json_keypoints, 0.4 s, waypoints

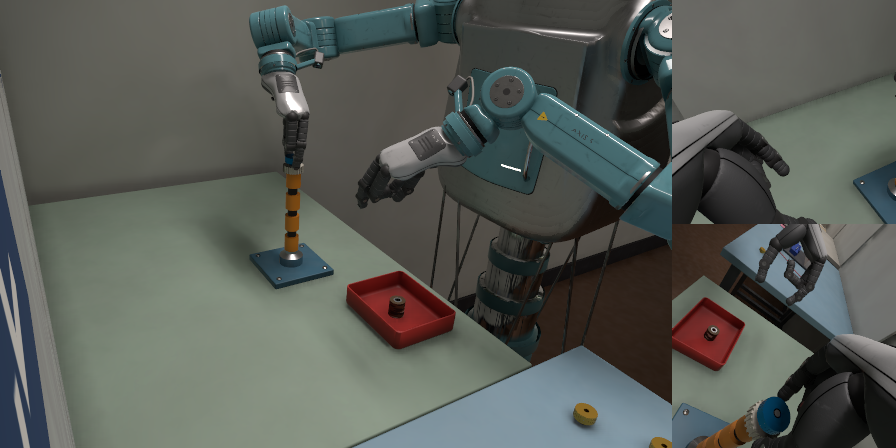R 493 -126 221, 0 0 -100, 24 97 0, 26, tips 15 19 125, 15 76 126, 6 43 74. L 450 82 217, 1 -50 -87, -100 -1 0, 30, tips 15 -15 125, 15 -77 125, 6 -43 74. Base. Camera 892 663 514, -48 -76 -43, -86 51 6
{"right": {"points": [493.4, -125.6, 340.7, 487.5, -148.2, 220.8, 498.3, -103.6, 220.6], "thumb": [15.0, 18.6, 124.6], "index": [15.2, 75.5, 125.6], "middle": [5.7, 43.4, 73.8]}, "left": {"points": [449.6, 141.4, 321.1, 425.2, 81.3, 217.0, 475.4, 81.9, 217.1], "thumb": [14.7, -15.3, 124.6], "index": [14.9, -77.5, 125.5], "middle": [6.2, -43.5, 74.1]}, "base": [0.0, 0.0, 0.000]}

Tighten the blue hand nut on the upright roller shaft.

{"right": {"points": [492.0, -124.1, 340.5, 506.3, -142.7, 220.6, 478.7, -105.8, 220.4], "thumb": [14.9, 19.1, 124.3], "index": [14.9, 75.6, 125.6], "middle": [6.2, 43.9, 73.5]}, "left": {"points": [449.9, 141.6, 321.0, 425.3, 81.5, 217.0, 475.7, 82.0, 217.0], "thumb": [14.8, -15.2, 124.6], "index": [14.9, -77.6, 125.5], "middle": [6.2, -43.5, 74.2]}, "base": [0.1, 0.0, 0.000]}
